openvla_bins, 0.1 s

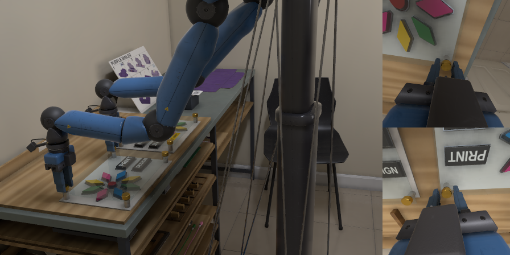R -299 70 1713, 6 94 34, -18 35 -92, 35. L -401 183 1427, 5 94 35, -33 34 -88, 31. Base. Camera 1533, -5 -94 -35

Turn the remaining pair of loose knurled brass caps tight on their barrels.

128 128 128 128 128 128 49 128 128 128 128 128 128 52 128 128 128
